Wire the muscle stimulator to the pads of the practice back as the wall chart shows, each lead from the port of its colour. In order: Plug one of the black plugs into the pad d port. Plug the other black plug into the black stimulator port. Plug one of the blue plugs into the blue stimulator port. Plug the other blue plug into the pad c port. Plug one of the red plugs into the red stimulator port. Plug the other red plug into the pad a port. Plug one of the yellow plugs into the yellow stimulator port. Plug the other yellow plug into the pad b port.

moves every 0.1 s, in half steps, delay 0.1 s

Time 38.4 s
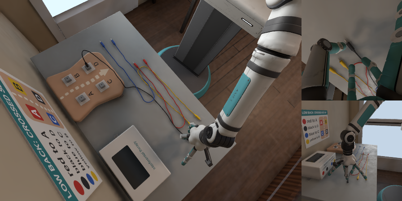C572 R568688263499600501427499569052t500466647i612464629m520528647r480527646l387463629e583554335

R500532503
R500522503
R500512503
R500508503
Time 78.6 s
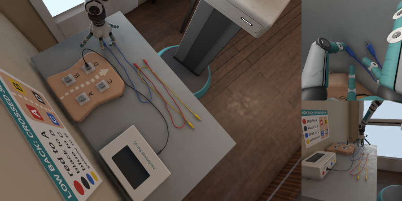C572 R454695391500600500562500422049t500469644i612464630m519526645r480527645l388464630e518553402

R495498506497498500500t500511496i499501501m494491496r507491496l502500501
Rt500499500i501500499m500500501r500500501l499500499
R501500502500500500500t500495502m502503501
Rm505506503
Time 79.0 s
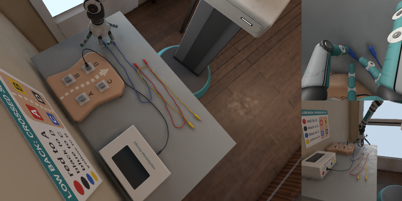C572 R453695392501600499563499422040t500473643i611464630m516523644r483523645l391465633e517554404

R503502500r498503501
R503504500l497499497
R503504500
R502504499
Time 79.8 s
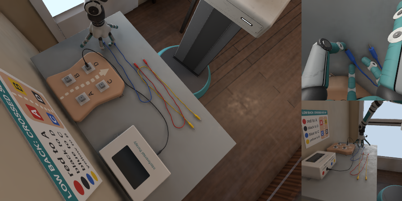C572 R453697392501600499563499422052t500466646i612464630m520527646r480528646l389464631e517556403

hold
hold
Rt500500501
R503500500
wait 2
Rm495494501r505493501
Rr504494501
Rm495494501r504494501
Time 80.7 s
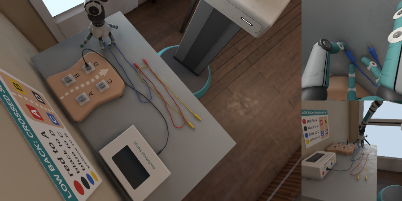C572 R453697392500600499563499422048t500466647i612464630m519525647r482525647l389464631e517556403

Rm495494501r504494501
Rm495494501r505494501
Rm495494500r505494500
Rm495494500r505494500
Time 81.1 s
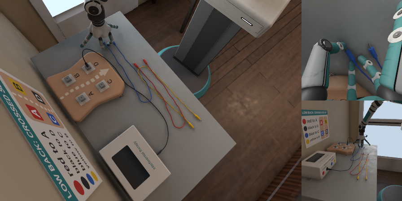C572 R453697392501600499563499422038t500465647i612464630m513518649r486519649l389464631e517555403

Rm496493500r505494500
Rm496493500r504493500
hold
hold
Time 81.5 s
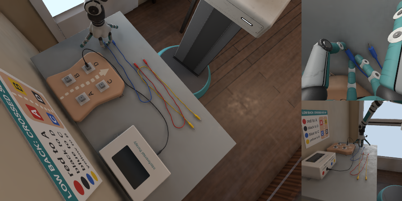C572 R453697392501600499563499422027t500465647i612464630m509512649r491513649l389464631e517555403

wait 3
Rt500503499
Rt500505498
Rt500507497
Rt500508497
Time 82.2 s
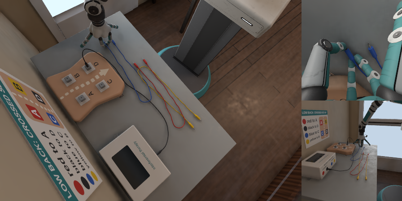C572 R453697392501600499563499422025t500467647i612464630m508511649r491511649l389464631e517555403

Rt500508497
hold
hold
hold
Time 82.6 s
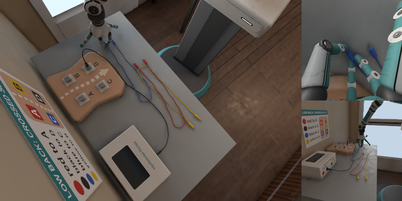C572 R453697392501600499563499422022t500471645i612464630m508511649r491512649l388464630e517555403

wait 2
R503502500
R503502500504500502500
R504500499507500507500
R504500499518500514500t500494503
R506500498525500521500t500491503
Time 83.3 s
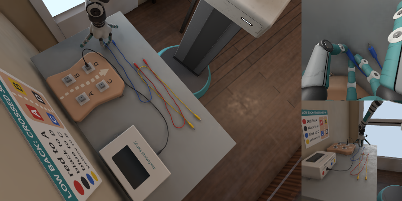C572 R453696392497600504563505422022t500471645i612464630m508511649r491512649l388464630e517555402

R506502495528500522500t500489504
R506500495529500523500t500496501
R505500496530500525500t500502499m499499500
R505500496530500525500t500505498r501500500
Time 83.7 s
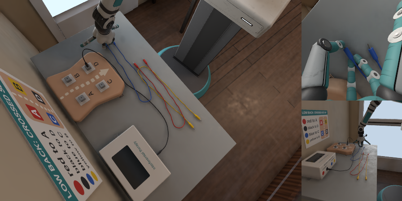C572 R454696392481595524560531426025t500462649i612463630m507509648r492509648l388464630e520552394

R505502496530502525500
R503502498532500527500
R503502498530500525500
R503502498529500523500
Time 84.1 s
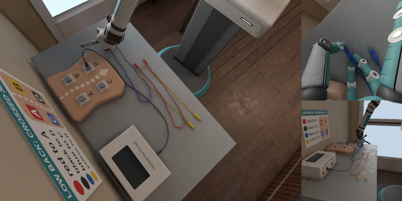C572 R454696392465582544552557436020t500466647i612463630m506507648r493508648l388464630e522555385

R502500499519500516500t500501500
Rm499500500r501500500
Rr502499499
Rr502498499
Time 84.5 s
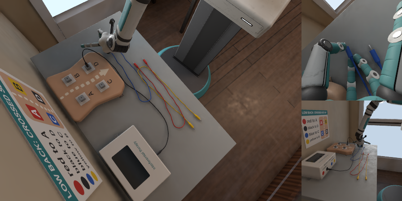C572 R454696392458574553546568443020t500467647i612463630m507508648r493508648l388464630e523560379

Rr503498499
hold
hold
hold
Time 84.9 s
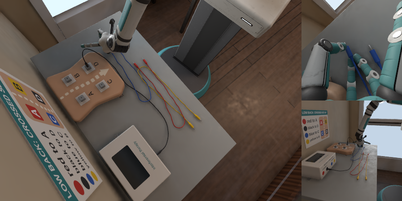C572 R454696392458573553546568443019t500467647i612463630m507507648r493507648l388464630e523560379

R501496502
R500492500
hold
hold
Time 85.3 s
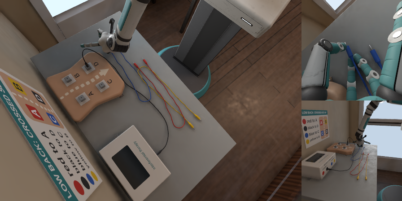C572 R453695392458573553546568443019t500467647i612463630m507507648r493507648l388464630e523559379

hold
hold
R502500503489500491500
R501500504477500482500
R499498506472500478500r501499499
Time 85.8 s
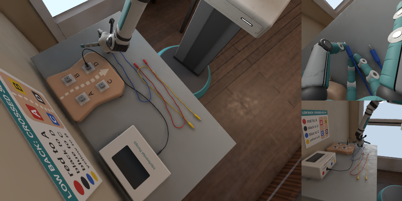C572 R454696392460576551548565441019t500467647i612463630m507507648r494507648l388464630e523558381

R499498506472500478500
R496496505471500477500
R496498505471500477500m498499499
R498498504471500477500m498498499
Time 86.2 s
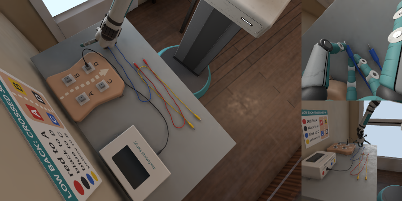C572 R454696392474591533557542429017t500467647i612463630m506507648r495506647l388464630e521553389

R498498504472500478500
R497498507472500478500
R499498506473500480500
R500500503477500482500t500501500m499498499
